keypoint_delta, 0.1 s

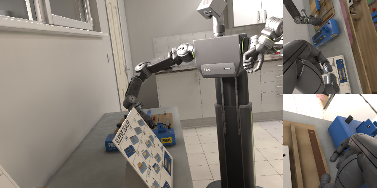R -11 494 1505, 14 99 8, 69 -4 -72, 14, tips 14 21 91, 14 58 92, 5 37 63, -8 34 55, -18 33 50. L 434 168 1078, -35 82 -46, 56 -21 -80, 0, tips 15 -31 90, 16 -48 92, 5 -37 63, -9 -34 56, -18 -33 50. Base. Camera 535, -2 18 98, 99 13 0

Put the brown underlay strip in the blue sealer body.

R496500500516499497501499496t500500500i500500500m500500500r500500500l500500500 L500500500503499497498501504t500500500i499500500m500500500r500501500l500500501 B500500500
